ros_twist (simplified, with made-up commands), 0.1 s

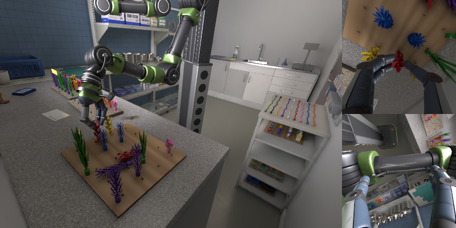R 258 -222 1550, 0 0 -100, 100 0 0, 126, tips 0 -75 146, 12 74 147, -12 74 147. L 582 440 1009, 0 0 -100, 62 79 0, 18, tips 0 18 145, 12 -17 146, -12 -17 146. Base. Camera 558 1020 1324, -40 -80 -45, -91 41 6

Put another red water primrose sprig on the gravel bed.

right_twist: {linear: {x: 0.000, y: 0.000, z: 0.000}, angular: {x: 0.00, y: 0.00, z: 0.00}}
right_gripper: {position: 0.126}
right_thumb: {thumb_x: 0.000, thumb_y: 0.000, thumb_z: 0.000}
right_index: {index_x: 0.000, index_y: 0.000, index_z: 0.000}
right_middle: {middle_x: 0.000, middle_y: 0.000, middle_z: 0.000}
left_twist: {linear: {x: -0.016, y: -0.081, z: 0.142}, angular: {x: 0.00, y: 0.00, z: 0.00}}
left_gripper: {position: 0.002}
left_thumb: {thumb_x: 0.000, thumb_y: 0.000, thumb_z: 0.000}
left_index: {index_x: 0.000, index_y: 0.000, index_z: 0.000}
left_middle: {middle_x: 0.000, middle_y: 0.000, middle_z: 0.000}
cmd_vel: {linear: {x: 0.000, y: 0.000}, angular: {z: 0.00}}
